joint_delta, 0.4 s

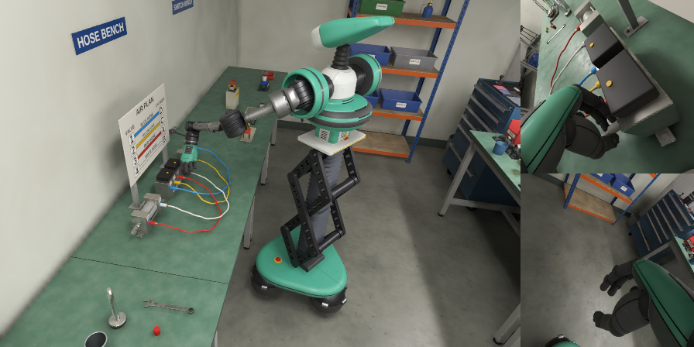R joints 58 56 -85 123 47 -115 153, 336 -264 171, -1 0 -100, 4 -100 0, 32, tips 15 23 125, 24 70 125, 6 70 125, -10 40 66, -21 39 60. L joints 49 50 -68 58 52 -93 139, 427 501 60, 3 -6 -100, 63 -77 7, 10, tips 15 -31 125, 24 -59 125, 7 -53 127, -10 -41 66, -21 -39 60. Torso joints 401. Base. Camera -774 1232 992, 58 -60 -56, -69 -72 6

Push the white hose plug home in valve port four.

R501495500494501499498500t500499500i500500500m500500500r500500500l500500500 L519469499438493507468490t510443459i494531483m496531476r500500497l501500497 B500500500
